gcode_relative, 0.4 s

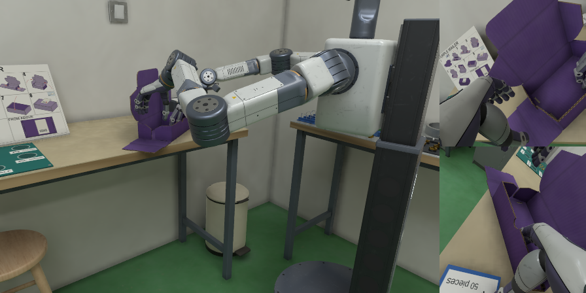R 653 108 839, 0 -3 -100, 37 93 -3, 96, tips 15 -14 122, 21 105 124, 4 106 125, -12 107 122, -28 104 102. L 619 319 936, 16 -5 -99, -98 -14 -15, 70, tips 15 -4 124, 21 -89 125, 4 -89 125, -13 -90 121, -28 -91 108. Camera -229 1095 1186, 56 -77 -31, -80 -59 3

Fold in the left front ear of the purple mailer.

T1 G91 G1 X5.4 Y-0.2 Z16.7 A-3.0 B0.8 C-0.3 S93.8
T1 M100 (middle) 0.1 1.3 0.7
T2 G91 G1 X-42.2 Y25.4 Z-29.1 A1.5 B-6.9 C-6.1 S93.4
T2 M100 (thumb) -0.1 11.1 0.0
T2 M100 (index) 0.0 -12.8 0.0
T2 M100 (middle) 0.0 -11.8 0.0
T2 M100 (ring) -0.1 -12.5 -0.3
T2 M100 (little) 0.4 -9.8 -4.1
